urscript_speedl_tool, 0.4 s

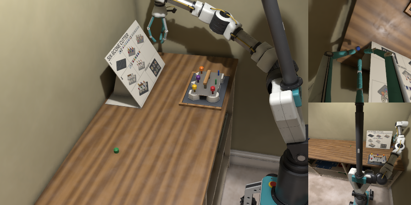R -43 950 1885, -8 100 -4, -38 -7 -92, 33, tips 0 -22 200, 20 11 200, -20 11 200. Base. Camera 1074, -4 59 81, 100 7 0

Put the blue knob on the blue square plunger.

speedl(in_tool([-0.022, -0.002, 0.141, 0.00, 0.01, 0.00]), a=5)
rq_move(208)
set_thumb([0.000, 0.000, 0.000])
set_index([0.000, 0.000, 0.000])
set_middle([0.000, 0.000, 0.000])
set_base([0.000, 0.000, 0.000])
